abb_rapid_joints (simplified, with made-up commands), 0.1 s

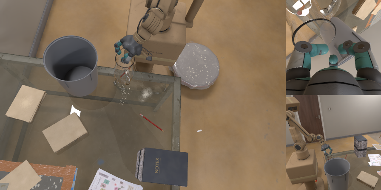R joints 15 -5 144 -27 64 47, 360 -180 254, 32 -51 -80, 46 -65 60, 26, tips 0 -23 109, 20 12 110, -20 12 109. Torso joints 91. Camera 844 -151 1057, -34 10 -93, -8 99 14
MoveAbsJ [14.9,-4.6,143.8,-26.9,63.8,46.8], v10, fine, tool0;
g_MoveTo 26.1;
Set_thumb [0.0,-23.4,109.5];
Set_index [20.4,11.8,109.5];
Set_middle [-20.2,11.7,109.5];
Set_torso [90.9];

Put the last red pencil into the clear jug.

MoveAbsJ [13.3,-7.2,139.1,-27.8,64.5,47.2], v200, fine, tool0;
g_MoveTo 27.7;
Set_thumb [0.0,-24.4,109.5];
Set_index [20.5,11.9,109.5];
Set_middle [-20.4,11.5,109.6];
